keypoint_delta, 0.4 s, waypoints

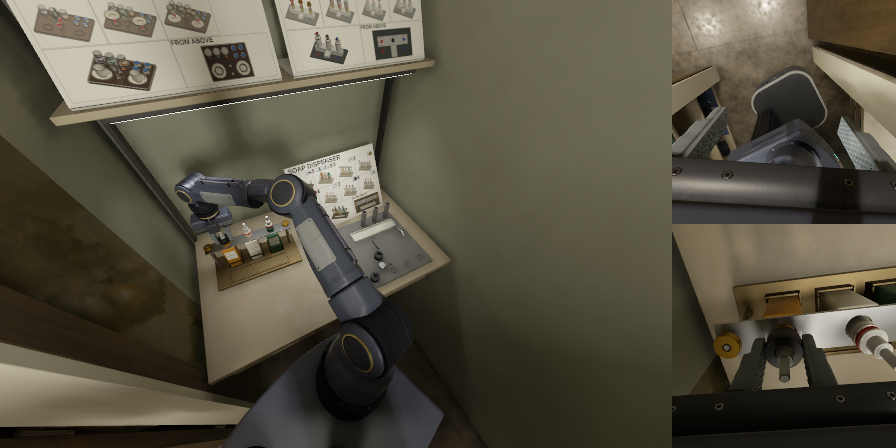R -395 623 486, 0 100 -1, 92 1 38, 34. L -411 389 -215, 0 100 0, -19 0 98, 110. Base. Head -45 48. Camera 779, 0 75 66, 100 0 0

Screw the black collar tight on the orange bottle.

R499500500535500532468500469 L501500501500499500497500499 B500500499
